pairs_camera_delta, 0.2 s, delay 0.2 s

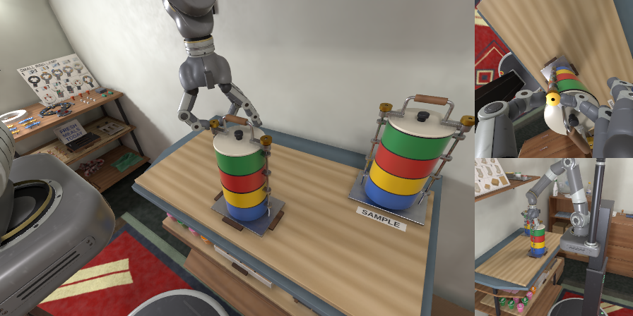R -57 -83 579, 11 78 62, 96 -25 15, 20, tips 0 -24 158, 30 104 171, 0 19 159, -30 104 171. Base. Camera 582, -11 -78 -62

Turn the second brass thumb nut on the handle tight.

position x=+1 y=+0 z=+1 rotation rx=-1.5 ry=-10.8 rz=-8.6 grip=+6 thumb thumb_x=+0 thumb_y=-4 thumb_z=+0 index index_x=+0 index_y=+4 index_z=-2 middle middle_x=+0 middle_y=+4 middle_z=+0 ring ring_x=+0 ring_y=+4 ring_z=-2 | base forward=+0 left=+0 turn_left=+0.0
